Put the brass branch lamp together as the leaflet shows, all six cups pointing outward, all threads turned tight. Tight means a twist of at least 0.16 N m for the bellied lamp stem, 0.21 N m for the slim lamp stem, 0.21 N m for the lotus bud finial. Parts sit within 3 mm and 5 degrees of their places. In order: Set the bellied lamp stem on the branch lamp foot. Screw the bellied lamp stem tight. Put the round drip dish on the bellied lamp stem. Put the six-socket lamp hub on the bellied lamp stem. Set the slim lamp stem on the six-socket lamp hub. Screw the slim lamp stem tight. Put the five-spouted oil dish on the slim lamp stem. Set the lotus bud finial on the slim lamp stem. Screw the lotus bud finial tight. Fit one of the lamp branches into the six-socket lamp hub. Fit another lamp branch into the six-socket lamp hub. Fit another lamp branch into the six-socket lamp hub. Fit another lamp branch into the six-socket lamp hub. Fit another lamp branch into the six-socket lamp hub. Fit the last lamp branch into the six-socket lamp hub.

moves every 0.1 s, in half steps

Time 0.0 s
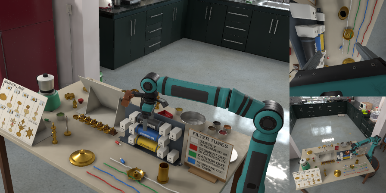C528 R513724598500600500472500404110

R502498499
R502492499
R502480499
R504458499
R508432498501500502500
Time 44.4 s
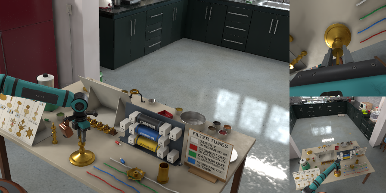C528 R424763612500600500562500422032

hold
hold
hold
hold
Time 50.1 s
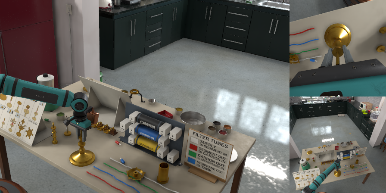C528 R424763612500600500422500563032

R498496501500646500500
R497496500500644500500
R497496501500644500500
R497496501500644500500
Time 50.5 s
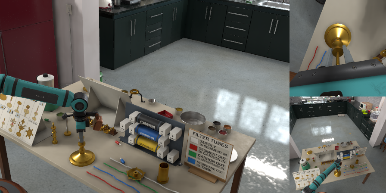C528 R424763612500600500491500600032

R498496500500644500500
R498496500500644500500
R498496500500646500500
R498496501500646500500
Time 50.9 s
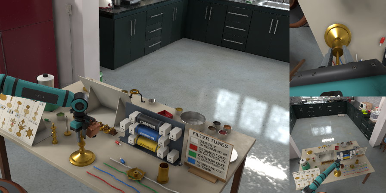C528 R424763612500600500565500576032

R497496499500646500500
R497496500500644500500
R497496501500644500500
R498496499500644500500
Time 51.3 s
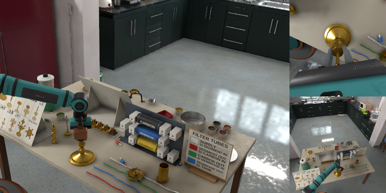C528 R424763612500600500600500507032

R498496500500644500500
R498496500500644500500
R498496500500646500500
R497496499500638500500
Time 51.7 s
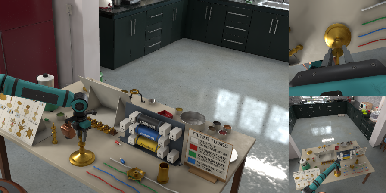C528 R424763612500600500574500433032

R497496500500602500500
hold
hold
hold
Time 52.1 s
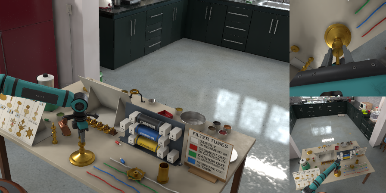C528 R424763612500600500548500412032

hold
hold
R497496501500500500510
hold
hold
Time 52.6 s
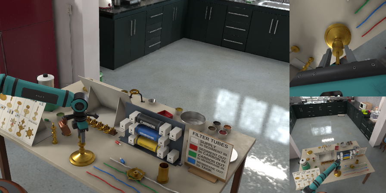C528 R424763612500600500547500412042

hold
R498498499500478500500
R498498499500438500500
R498496499500398500500
